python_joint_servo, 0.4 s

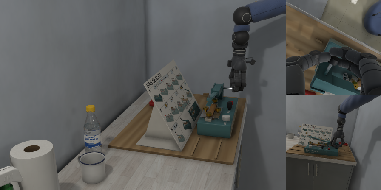R joints 108 66 -122 111 -72 1 5, 666 -486 120, 3 1 -100, -62 78 -1, 3, tips 0 -16 158, 15 0 156, -15 19 161. Torso joints 831. Base. Camera 118 1112 657, 54 -78 -32, -83 -56 -3
arm.servo_j([1.892, 1.144, -2.122, 1.932, -1.256, 0.015, 0.087])
arm.gripper.move(0.003)
arm.move_thumb(0.000, -0.016, 0.158)
arm.move_index(0.015, 0.000, 0.156)
arm.move_middle(-0.015, 0.019, 0.161)
torso.move(0.831)
base.move(0.000, 0.000, 0.000)

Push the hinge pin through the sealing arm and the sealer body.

arm.servo_j([1.887, 1.126, -2.120, 1.913, -1.249, 0.020, 0.087])
arm.gripper.move(0.000)
arm.move_thumb(0.000, -0.008, 0.155)
arm.move_middle(-0.015, 0.004, 0.153)
